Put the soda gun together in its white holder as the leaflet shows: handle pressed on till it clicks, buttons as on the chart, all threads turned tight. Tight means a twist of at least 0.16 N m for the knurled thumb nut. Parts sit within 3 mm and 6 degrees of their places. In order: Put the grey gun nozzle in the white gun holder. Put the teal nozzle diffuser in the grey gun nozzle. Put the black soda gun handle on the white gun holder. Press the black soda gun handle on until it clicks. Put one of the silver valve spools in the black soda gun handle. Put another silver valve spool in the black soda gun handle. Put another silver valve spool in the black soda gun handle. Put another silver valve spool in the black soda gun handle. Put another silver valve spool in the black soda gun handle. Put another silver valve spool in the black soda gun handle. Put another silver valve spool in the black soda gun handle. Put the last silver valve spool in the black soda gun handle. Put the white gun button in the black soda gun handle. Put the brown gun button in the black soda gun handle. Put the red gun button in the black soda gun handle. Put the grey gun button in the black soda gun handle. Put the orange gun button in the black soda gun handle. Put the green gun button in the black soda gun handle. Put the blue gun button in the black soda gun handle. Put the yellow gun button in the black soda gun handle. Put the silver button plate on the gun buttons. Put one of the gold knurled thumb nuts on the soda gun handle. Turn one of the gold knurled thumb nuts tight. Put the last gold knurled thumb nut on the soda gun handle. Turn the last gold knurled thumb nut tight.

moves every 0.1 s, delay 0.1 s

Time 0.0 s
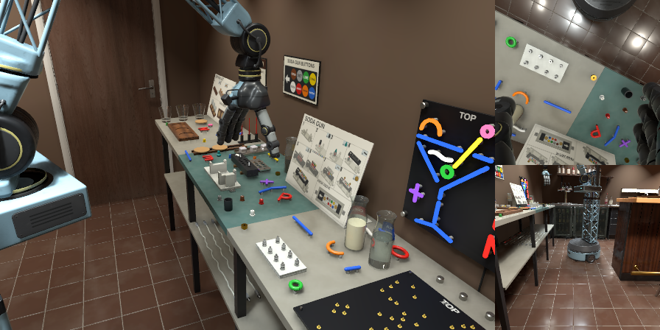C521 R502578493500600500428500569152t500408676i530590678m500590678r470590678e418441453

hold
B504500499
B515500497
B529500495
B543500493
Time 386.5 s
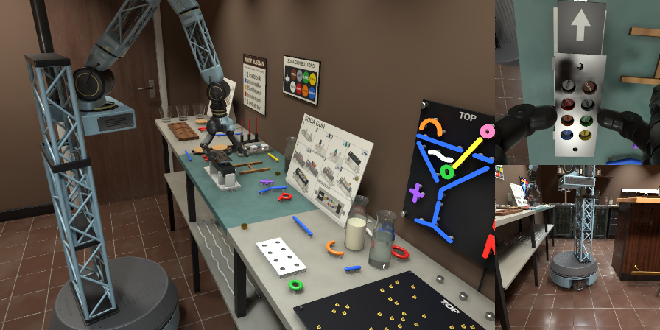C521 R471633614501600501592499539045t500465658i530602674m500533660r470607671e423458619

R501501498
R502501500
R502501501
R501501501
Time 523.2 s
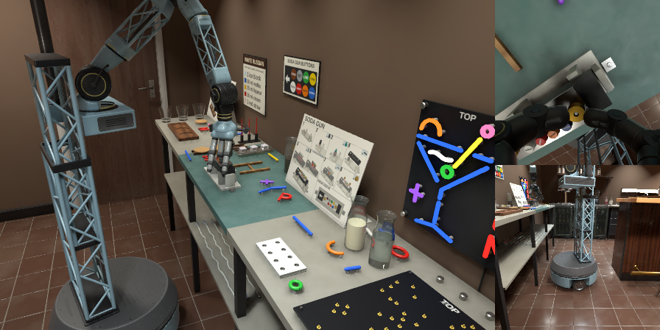C521 R477633601500600500475500403015t500479658i530609669m500517660r470608670e430468647

R500500500500501500500i500493504r500493504
R500500500500503500500
R500501500500504500500i500495503r500495503
R500501500500504500500i500496502r500496502
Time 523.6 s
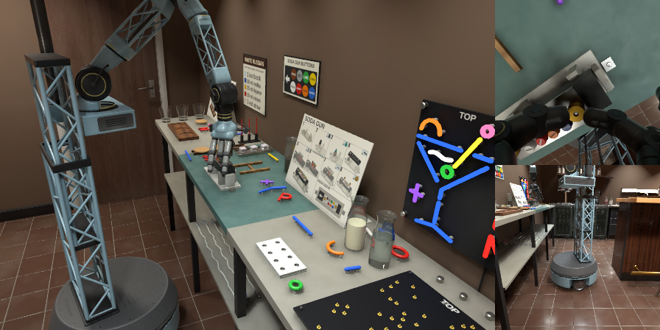C521 R477633601500600500472500404015t500479658i530602673m500517660r470601674e430469647

R500501500500503500500
hold
Ri500498501r500498500
hold
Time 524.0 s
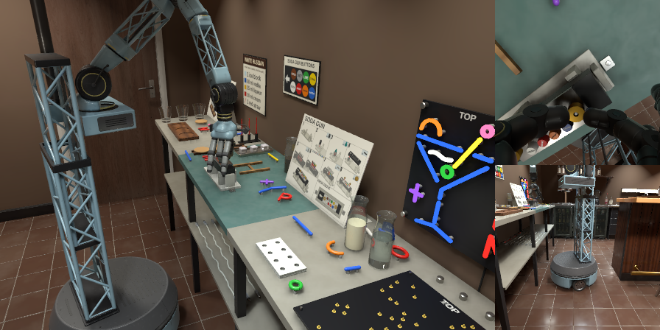C521 R477633601500600500470500405014t500479658i530597676m500517660r470596676e431469647

Ri500498501r500498501
Rt500508496i500499500m500487493r500500501
Rt500499500i500501499m500499500r500501500
Rm500501500
Rt500499500
Rt500498500i500501500m500502500
Rm500502500
Rt500495500i500502500m500506500r500502499
Rt500497500i500513492m500505500r500515492
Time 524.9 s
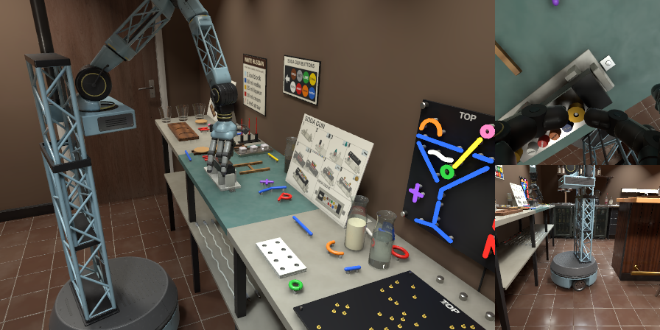C521 R477633601500600500469500405018t500477658i530599675m500518660r470597676e431469647

Rt500499500i500518488r500517490
Ri500517488m500501500r500516490
Ri500514490r500511492
Ri500509493r500511491
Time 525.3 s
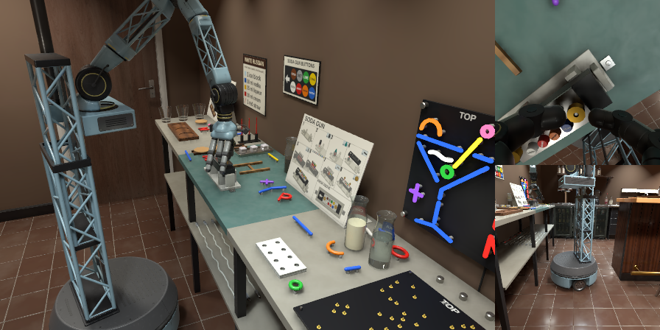C521 R477633601500600500469500405024t500475658i530617663m500523660r470614666e431469647

Rr500508493
Rr500506495
Ri500501499
R500493500t500497500m500503500
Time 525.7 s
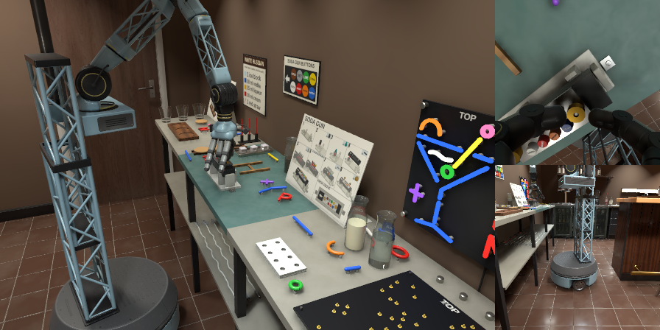C521 R477633601500600500469500405024t500475658i530624658m500523660r470624658e431469647

R500481500t500493500m500507500
R499468500t500490500m500510499
R499458500t500489502i500502498m500511502
R499454498t500488508m500511508
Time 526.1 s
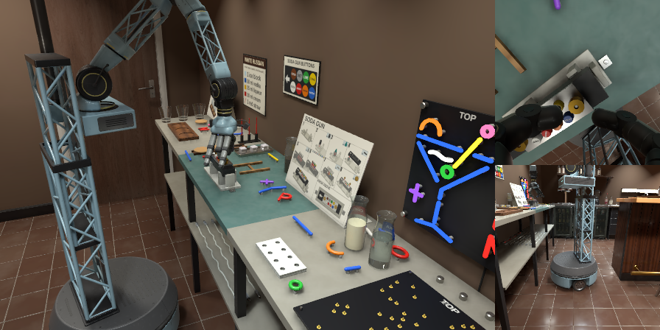C521 R477624601500600500469500405038t500468658i530623659m500530660r470625657e423462649

R498456494t500488513m500509512
R495464487t500489515m500511515
R492475480t500490510m500511510
R490486474t500493506
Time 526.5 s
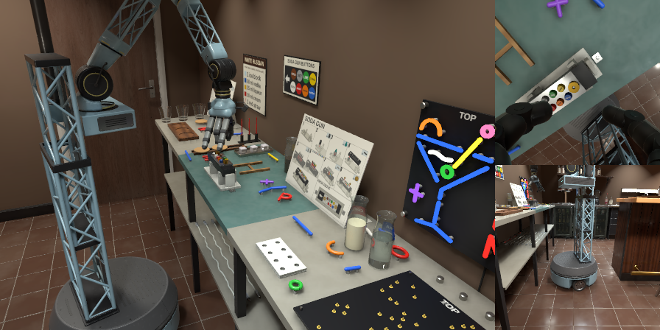C521 R475608597501600500469500405067t500454672i530623659m500545675r470625657e413455648

R489495472t500496502
R492499477
R496500489499500500500
R499500498t500500499
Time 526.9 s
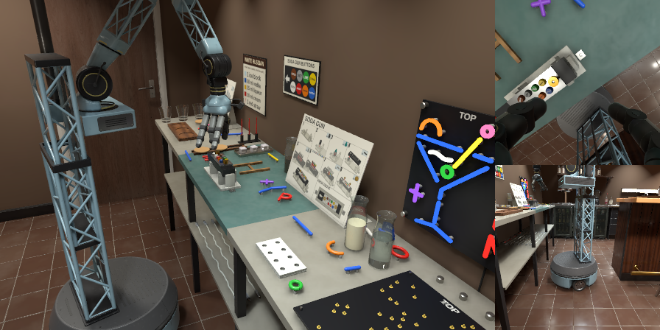C521 R472605588500600501469501405079t500448676i530623659m500550678r470625657e413453643

R500500501
Rt500499500
hold
hold
